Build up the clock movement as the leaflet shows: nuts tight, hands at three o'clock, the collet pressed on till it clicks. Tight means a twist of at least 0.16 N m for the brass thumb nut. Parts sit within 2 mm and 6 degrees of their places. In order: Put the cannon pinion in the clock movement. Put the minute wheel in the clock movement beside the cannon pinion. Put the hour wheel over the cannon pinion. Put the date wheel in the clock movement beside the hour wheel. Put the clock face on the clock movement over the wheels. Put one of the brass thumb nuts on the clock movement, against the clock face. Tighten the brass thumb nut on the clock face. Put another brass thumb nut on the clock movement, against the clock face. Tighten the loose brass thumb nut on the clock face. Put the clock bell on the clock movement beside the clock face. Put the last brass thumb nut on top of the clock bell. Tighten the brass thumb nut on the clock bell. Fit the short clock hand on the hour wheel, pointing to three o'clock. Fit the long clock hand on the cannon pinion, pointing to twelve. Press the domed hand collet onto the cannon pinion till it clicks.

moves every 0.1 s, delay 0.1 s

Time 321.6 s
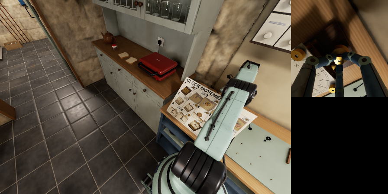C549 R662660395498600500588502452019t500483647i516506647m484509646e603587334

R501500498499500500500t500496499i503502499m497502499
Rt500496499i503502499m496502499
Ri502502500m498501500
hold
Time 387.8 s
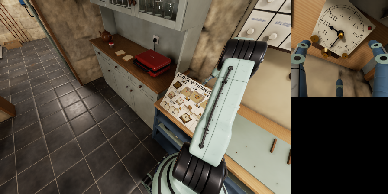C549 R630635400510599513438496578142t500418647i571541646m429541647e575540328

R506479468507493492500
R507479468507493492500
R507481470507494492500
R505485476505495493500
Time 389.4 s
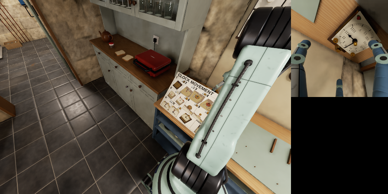C549 R634623382523593529428496569142t500418647i571541646m429541647e566522310

done
